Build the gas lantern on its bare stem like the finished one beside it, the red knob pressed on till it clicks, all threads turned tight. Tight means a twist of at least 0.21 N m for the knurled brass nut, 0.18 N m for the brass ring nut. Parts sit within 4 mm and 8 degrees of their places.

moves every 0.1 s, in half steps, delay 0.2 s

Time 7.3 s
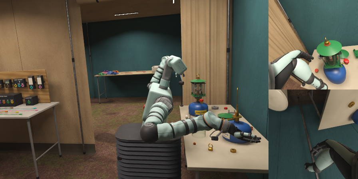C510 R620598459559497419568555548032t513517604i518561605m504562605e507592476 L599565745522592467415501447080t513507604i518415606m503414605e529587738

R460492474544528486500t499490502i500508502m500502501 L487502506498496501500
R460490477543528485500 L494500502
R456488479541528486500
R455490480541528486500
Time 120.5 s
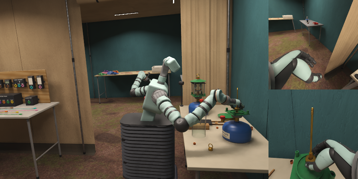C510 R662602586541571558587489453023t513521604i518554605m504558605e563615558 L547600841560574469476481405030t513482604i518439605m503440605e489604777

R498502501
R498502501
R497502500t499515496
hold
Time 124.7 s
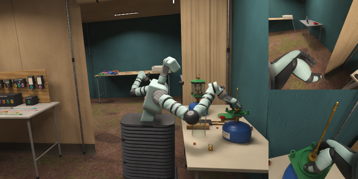C510 R661605588543588520550495414040t513516605i518568606m504568606e576605560 L547600841560574469476481405030t513482604i518439605m503440605e489604777

R514496475t500501500i500495500m500499500
R543500495i500499500
R551500513i500501500m500501500
R536496531e544508528
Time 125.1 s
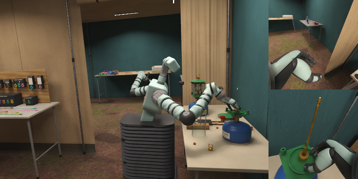C510 R659605583543588520550495414032t513516605i518561605m504561605e576605560 L547600841560574469476481405030t513482604i518439605m503440605e489604777

R514498534t504507500
R481498525
R454498508t501501500
R445496484
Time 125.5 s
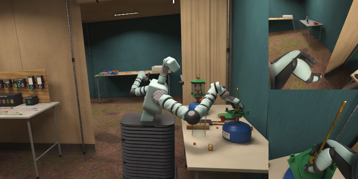C510 R665605589543588520550495414033t512516605i517562605m504562605e581606563 L548600841560574469476481405030t513482604i518439605m503440605e489604777

R455496470m499492499
R481496469i499491499m499495499
R514496475m500499500
R541500493i500499500
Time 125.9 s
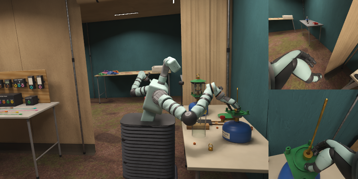C510 R657605585543588520550495414034t513517605i518564606m504562605e573605559 L547600841560574469475481405030t513482604i518439605m503440605e489604777

R549500515
R536498531i500501500e545508530
R516500533t503506500
R481498525t502504500
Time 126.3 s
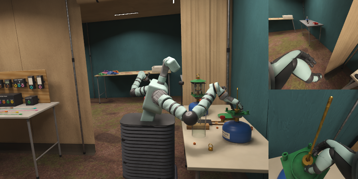C510 R664605585543588520550495414037t510512605i518562605m504562605e581607563 L547600842560574469476481405030t513482604i518439605m503440605e489604777

R454494508
R445494484
R453496472t499500500m499493498
R481496469t499500500i499492500m499495499
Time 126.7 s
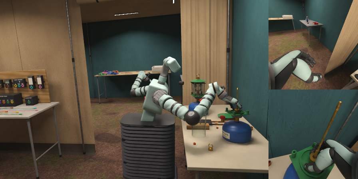C510 R661605588543588520550495414039t513517605i518568606m504568607e577606561 L548600841560574469476481405030t513482604i518439605m503440605e489604777

R514496475i500495500m500499500
R543500495i500499500
R551500513
R536498531t502501500
